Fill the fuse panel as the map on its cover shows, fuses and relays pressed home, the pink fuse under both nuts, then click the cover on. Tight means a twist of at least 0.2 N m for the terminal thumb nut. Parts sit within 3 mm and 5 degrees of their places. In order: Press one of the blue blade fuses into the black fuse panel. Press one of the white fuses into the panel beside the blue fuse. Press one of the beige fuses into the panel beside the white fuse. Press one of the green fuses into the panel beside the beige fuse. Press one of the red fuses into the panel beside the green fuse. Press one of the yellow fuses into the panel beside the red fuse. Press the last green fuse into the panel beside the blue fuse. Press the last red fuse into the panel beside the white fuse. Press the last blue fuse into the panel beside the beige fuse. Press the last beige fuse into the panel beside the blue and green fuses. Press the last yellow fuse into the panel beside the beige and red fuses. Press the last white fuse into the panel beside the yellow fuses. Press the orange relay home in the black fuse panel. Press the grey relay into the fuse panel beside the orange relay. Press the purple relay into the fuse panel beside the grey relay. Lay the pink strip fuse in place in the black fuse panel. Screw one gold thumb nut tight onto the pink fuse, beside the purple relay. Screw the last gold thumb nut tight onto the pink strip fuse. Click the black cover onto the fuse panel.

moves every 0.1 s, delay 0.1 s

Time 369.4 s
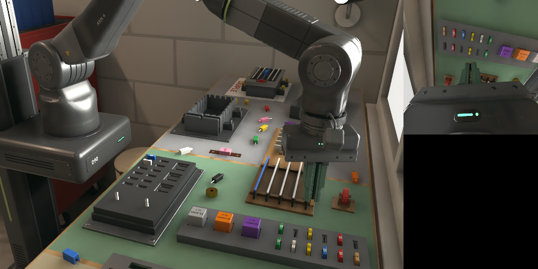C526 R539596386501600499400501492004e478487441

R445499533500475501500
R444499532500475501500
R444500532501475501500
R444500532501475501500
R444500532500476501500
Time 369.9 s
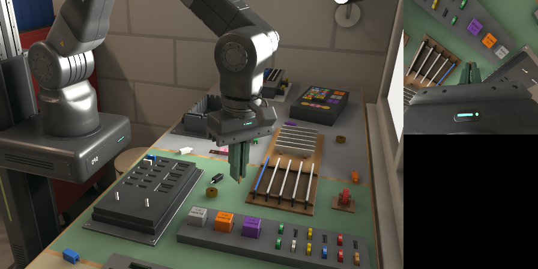C526 R510596404501600500415501447004e461471451

R444499532500476500500
R445499532500474500500
R446501531500469501500
R448503530500466501500
R453506526500477501500
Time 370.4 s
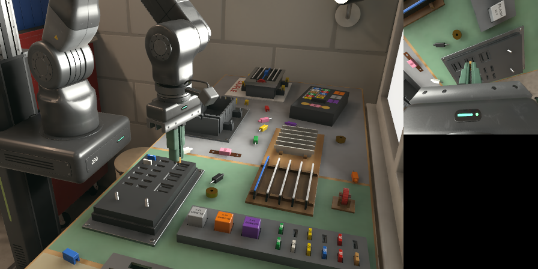C526 R480596421501600500453500412004e443461461

R461510522500491501500
R477514514
R491515506
R498510501500500500500
hold
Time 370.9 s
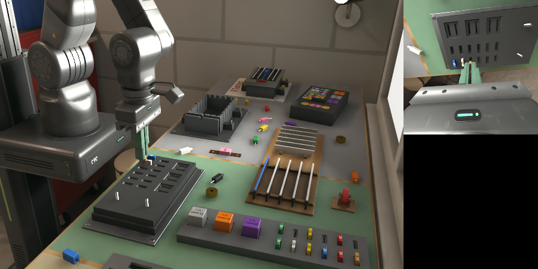C526 R466603428500600500466500406004e443461462

R500500500
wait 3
R500500500
hold
R500500500
R500500500
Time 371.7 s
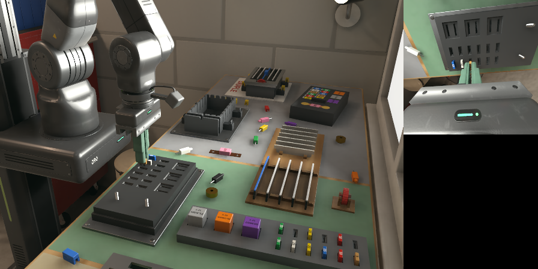C526 R466603428500600500466500406004e443461461

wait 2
R500502501
R499504501
R499506501
R499508500
R500513500
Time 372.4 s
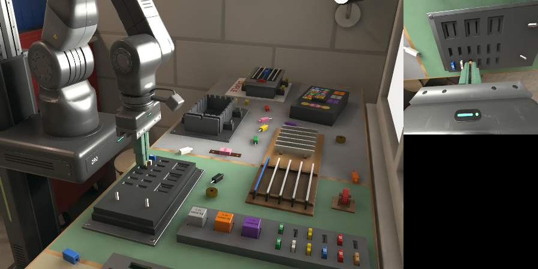C526 R466605428500600500466500406004e445462460

R500517500
R500517500501500500500
hold
R500507500
R500501501
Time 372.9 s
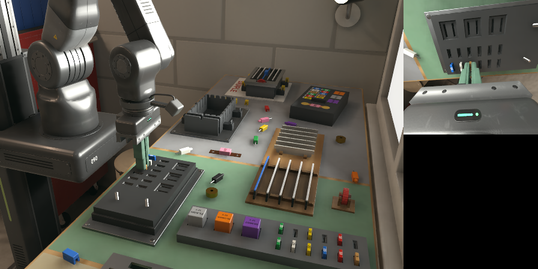C526 R466607428501600500466501406004e448463458

R500500501
hold
hold
R500500500500500501510
R500500500500500501509
hold
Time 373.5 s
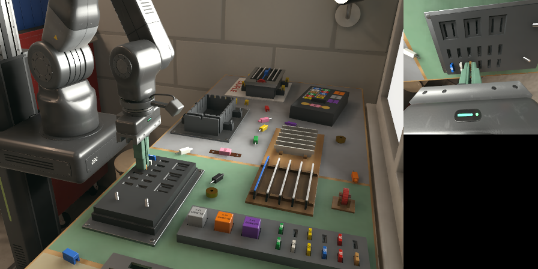C526 R466607428500600500466500406004e448463459

hold
hold
R499499501
R499494501
R499485501
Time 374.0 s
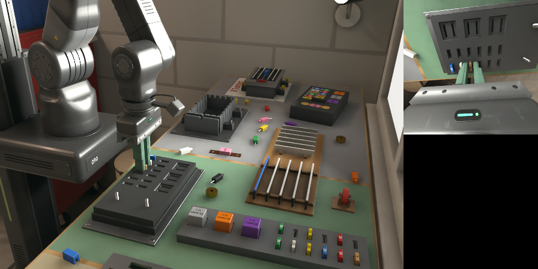C526 R466607428500600500466500406013e448463458

R507480495500501499500
R520481486500504500500
R532486479500514500500
R539493474500527500500
R540497472500534500500
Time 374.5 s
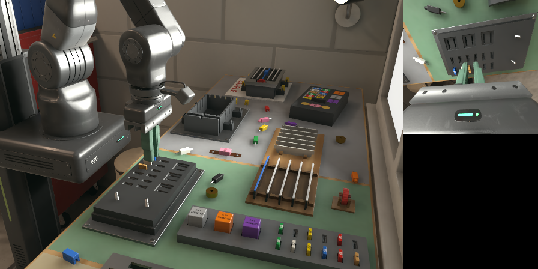C526 R474599423500600500457500410013e444461461

R541499472500532500500
R541499472500529500500
R542500472500528500500
R542500472500527499500
R541500472499527499500
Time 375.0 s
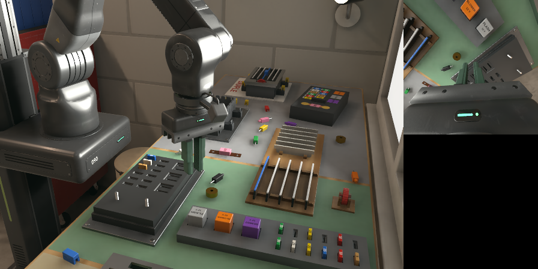C526 R497598407500600501415500448013e457469452

R540499472499528500500
R541500472500529500500
R540501472500532499500
R538502474499537499500
R535506476499532499500
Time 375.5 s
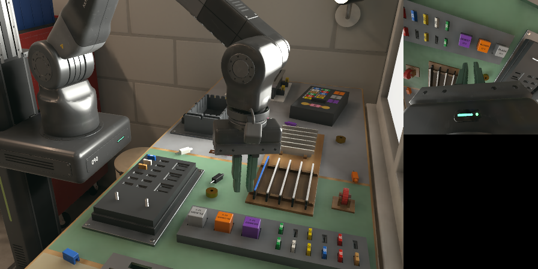C526 R519598391500600501400500501013e470480443

R533512478500516500500
R524516484500504500500
R511517493
R502512499
hold
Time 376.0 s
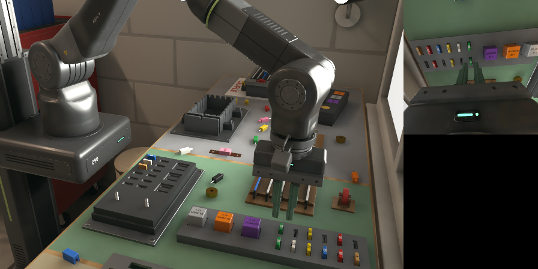C526 R534606381500600500404500530013e481494435

hold
hold
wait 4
R499504502
R499509502
R500510501
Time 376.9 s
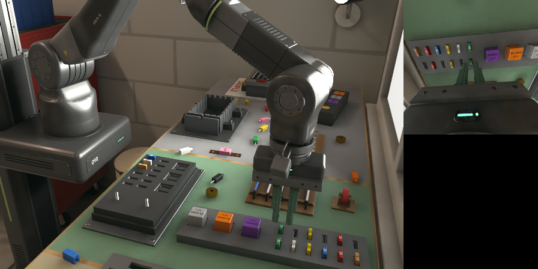C526 R534607382500600500404500529013e481494435

R500508501
R499505501
R499502501500500500487
hold
hold
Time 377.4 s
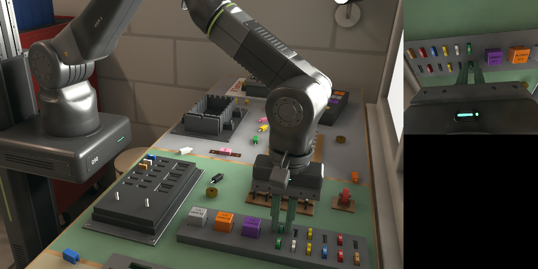C526 R534611382500600500404500529013e483496435

hold
hold
hold
R499498501
R499489501
R498479501
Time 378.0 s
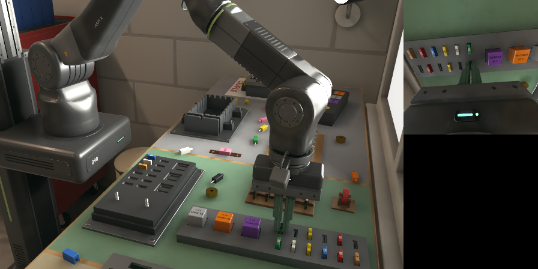C526 R534611382500600500404500529004e482496435

R490470506
R479467513500498500500
R469474519500485500500
R462485523500472500500
R458493526500467500500
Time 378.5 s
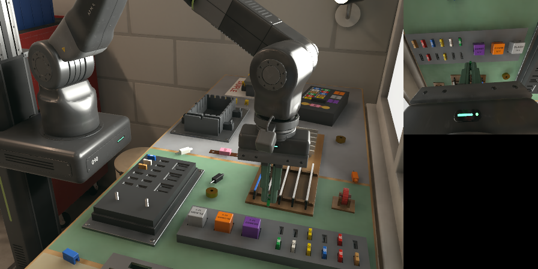C526 R526598386500600500402500520004e473484440

R456496527500467500500
R455498527500469501500
R455499527500471501500
R455499527500472500500
R455499527500472500500
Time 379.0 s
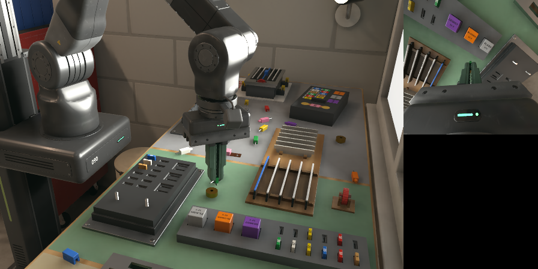C526 R500596402501600500410500457004e456469451

R455499527500472501500
R455500527500470501500
R457501526500464500500
R458503525500462500500
R461506523500474501500
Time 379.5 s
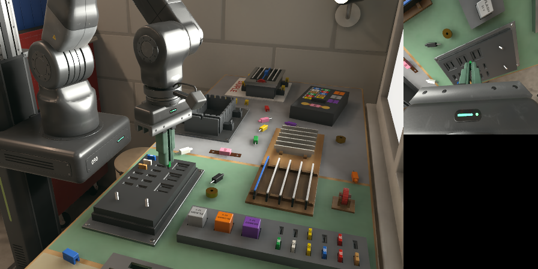C526 R478596415501600500444500417004e445462458

R466510520500488501500
R479514513
R492515505
R499510501
hold
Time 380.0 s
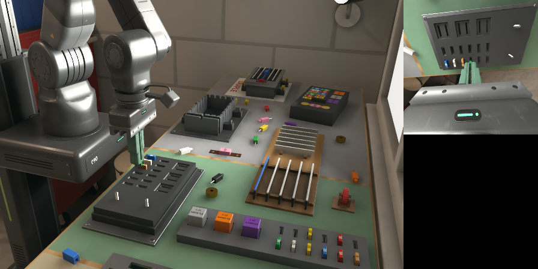C526 R464602423500600500467500406004e442461459

hold
hold
R499502500
R499505500
R500507500
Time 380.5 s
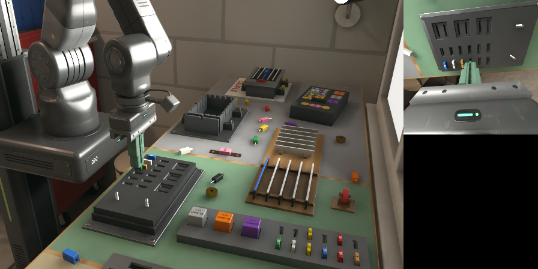C526 R464604423500600500466500406004e444462458

R500509500
R500513500
R499516501
R499517501
R499513501501500500500
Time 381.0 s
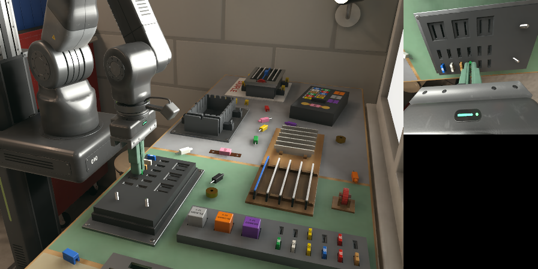C526 R464607423500600499466500406004e447463455

R499507501
R499501501
R499500501
hold
hold
R499500501500500501510
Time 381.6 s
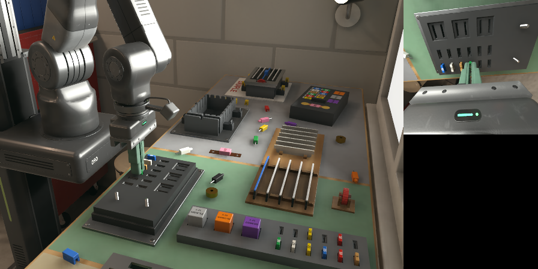C526 R464607423501600500467500406004e447463455

R499500501500500501509
hold
hold
hold
hold
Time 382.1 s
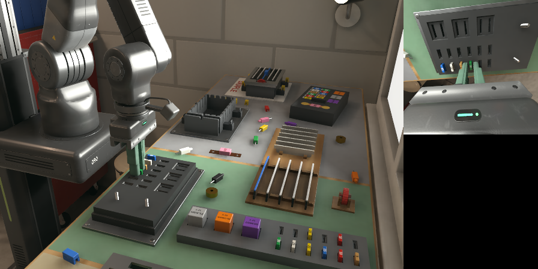C526 R464607423500600500467500406013e447463455

R500493500
R500483500
R510478495500502499500
R528481486500507499500
R544488478500516500500
R553494473500527501500
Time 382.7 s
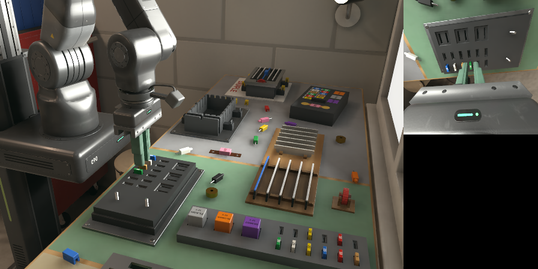C526 R469599420501600500462500407013e442461459

R557498471500532500500
R558499470500531500500
R558500470500528499500
R557500471500527499500
R557500471500527499500
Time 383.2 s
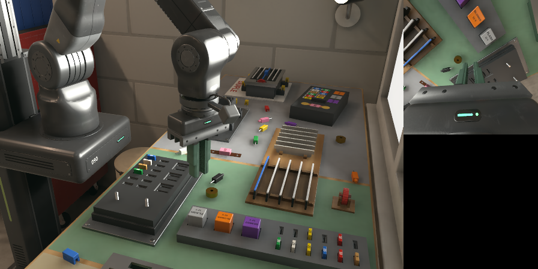C526 R500598404500600500420500440013e459470450

R557499470499527500500
R557499470499527500500
R557499471500527499500
R556500472500531499500
R554502472499538499500
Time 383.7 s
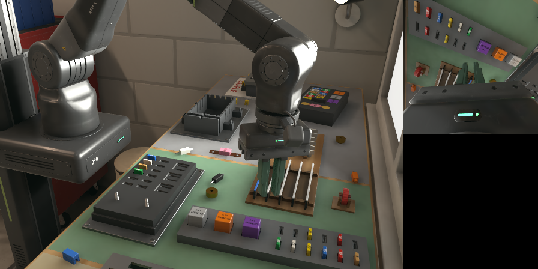C526 R532598388499600500401500487013e477487441

R550506474499532499500
R544511477499517499500
R532515484
R516517492
R504513498
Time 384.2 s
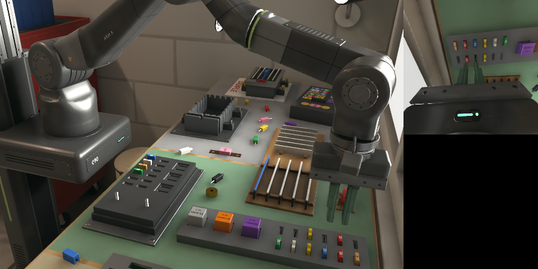C526 R557603375499600500404499530013e492510433

R499505500500500499500
R499500501
hold
hold
R499505501
R499510501
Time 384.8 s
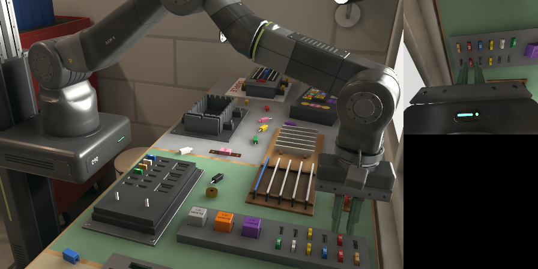C526 R558607374500600500404500529013e493513432

R499511501
R500507501
R500504501
R499502501500500500487
hold
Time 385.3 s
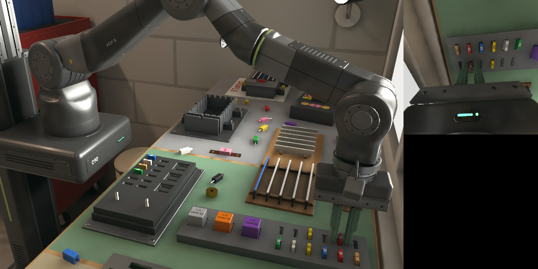C526 R558611374500600500404500529013e494515431

hold
hold
hold
hold
R500497500
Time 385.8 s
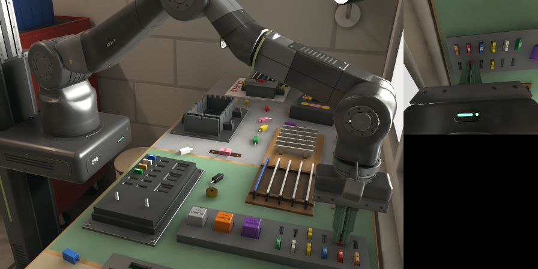C526 R558612374500600500404500529004e494515431

R500488500
R497477502
R484468508
R469465514500497500500
R456474520500482500500
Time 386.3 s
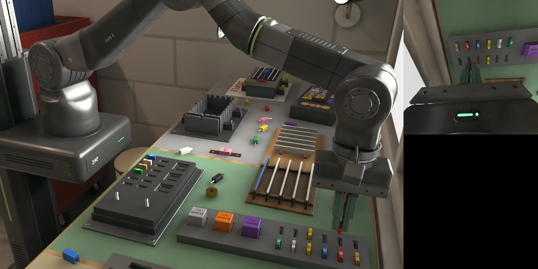C526 R554601376500600500404500529004e488503435

R447486525500468501500
R442494528500466501500
R440497528500469500500
R439499528500471500500
R439500529500472501500
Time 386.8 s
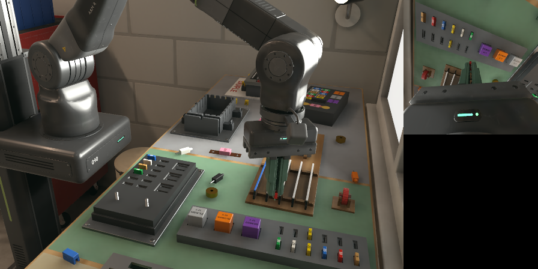C526 R527596388501600500402501481004e473483442

R439500529500472501500
R439499528500472501500
R439499528500473501500
R439500528500472501500
R440501528501466501500
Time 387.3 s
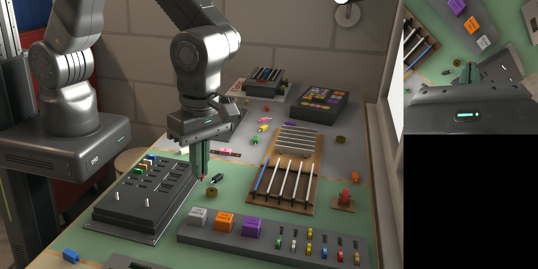C526 R494596403501600499425500434004e454468451

R442502527501464501500
R448505524500474500500
R456510520500486500500
R473514512
R489516505
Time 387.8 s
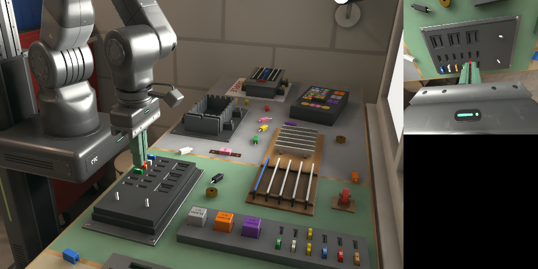C526 R465599417501600500466501406004e440461458

R498511502
hold
hold
R500499500
hold
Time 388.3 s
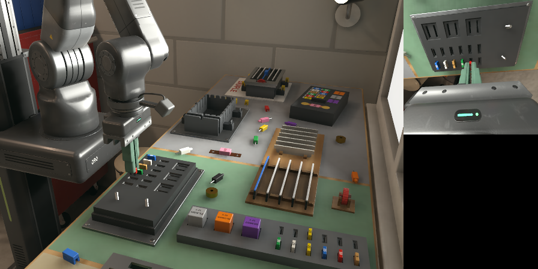C526 R462603418500600501466501406004e442462455

hold
R500500500
hold
R500500500
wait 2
R500502500499499500500
R500504500
R500506501
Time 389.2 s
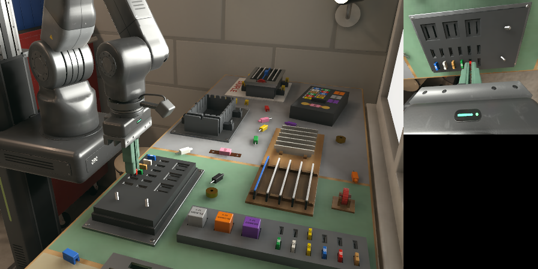C526 R462604418500600500467500406004e443462455

R499508501
R499512500
R500516500
R500517500
hold
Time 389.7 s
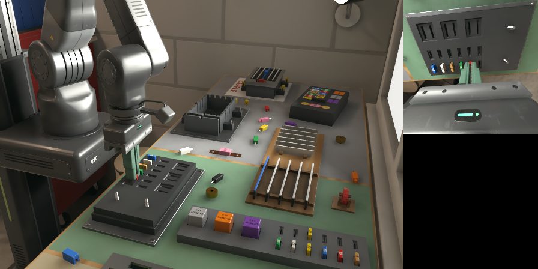C526 R462607418501600499467500406004e446464452

R500506500
R499500501
R499499501
hold
hold
R500499500500500501510
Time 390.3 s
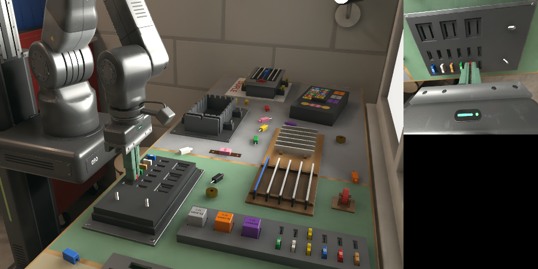C526 R462607418501600500467500406004e446464452

R500499500500500501509
hold
hold
hold
R499499501
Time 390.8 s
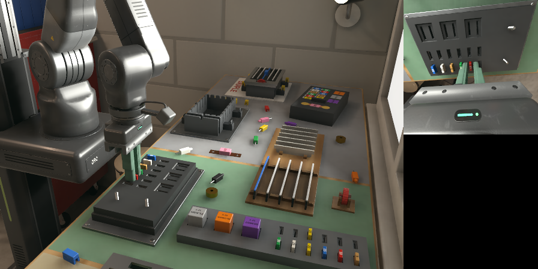C526 R462607418500600500467500406013e446464452

R499493501
R500483501
R510478496500503500500
R527481487500508500500
R541488481500517500500
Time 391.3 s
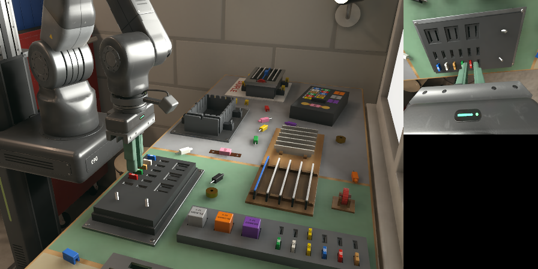C526 R466600416500600499464499407013e442462456

R548494478500528500500
R549498477500532500500
R549500476500530500500
R550500477500527499500
R550499477500526499500
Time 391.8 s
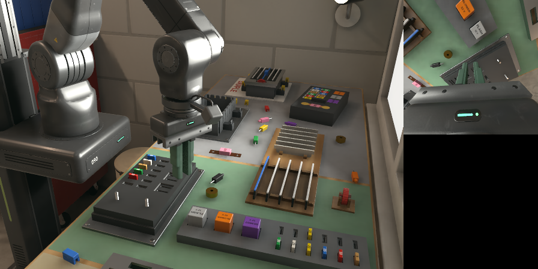C526 R492598404499600500423499436013e453467451

R549499477500526499500
R549500477500526499500
R549500477500526500500
R549499478499527500500
R548500478499531499500
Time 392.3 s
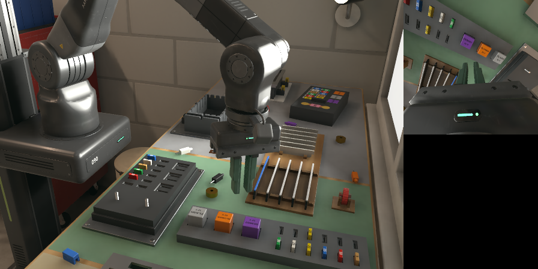C526 R519598391499600500402499480013e469479443

R547502478500537499500
R545506478500532499500
R542511480499518499500
R531515486499507500500
R515518494
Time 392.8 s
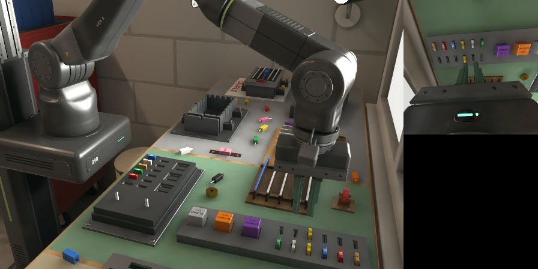C526 R545603378499600500404499529013e486500435

R504514499500500499500
hold
hold
hold
hold
hold
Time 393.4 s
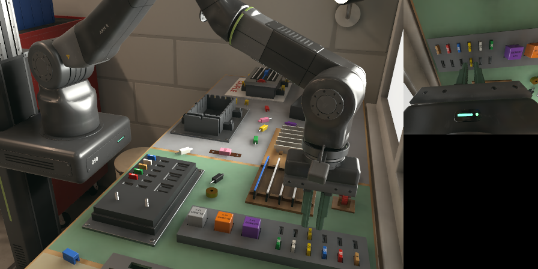C526 R546607378500600500404500529013e487502434

R499499501
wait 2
R499504501
R499509501
R499511501
R499509501
R499505501
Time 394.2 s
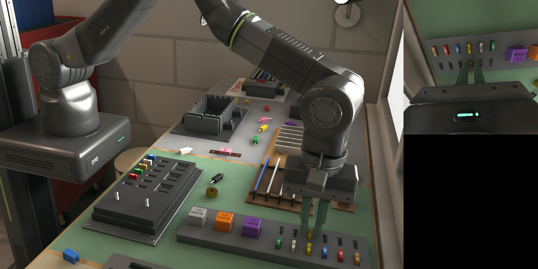C526 R546610378500600500404500529013e488504433

R499501501500500500487
hold
hold
hold
hold
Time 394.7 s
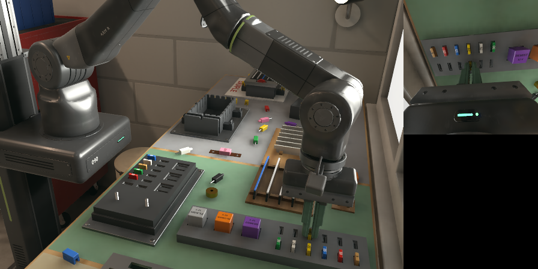C526 R546611378500600500404500529004e488505433

hold
R500498501
R500489501
R498479501
R489470505
R477468509500498500500
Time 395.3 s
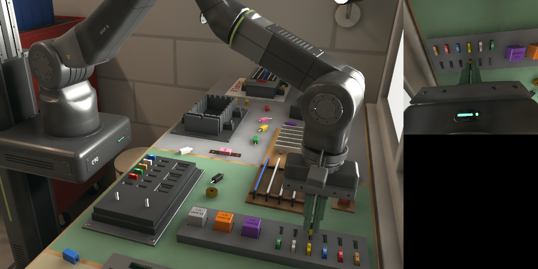C526 R546607378500600500404500529004e487502434

R466473514500487500500
R459484517500476500500
R455492519500471500500
R452496520500471500500
R451498520500472500500
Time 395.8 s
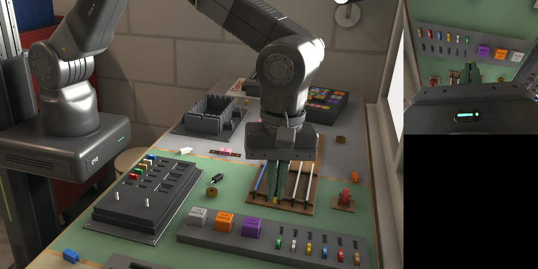C526 R525596387500600500400500494004e471481441

R452499520500474501500
R453499520500476501500
R452499520500476500500
R452499520500476500500
R452499520500475501500
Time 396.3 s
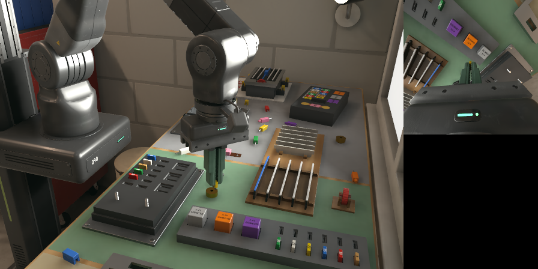C526 R501596396501600500412501452004e459472447

R452500519500475501500
R452500519500474500500
R453501520500468500500
R455502519500464501500
R458506518500476501500
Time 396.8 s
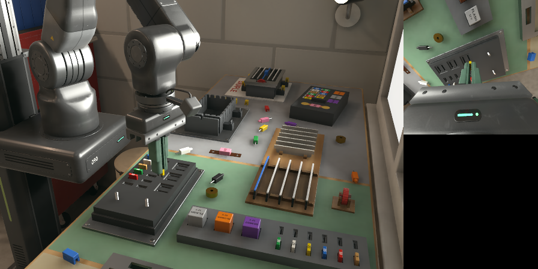C526 R473596408501600500453500412004e442462454

R463511515500491500500
R477514510
R491515504
R499510501
R500503500
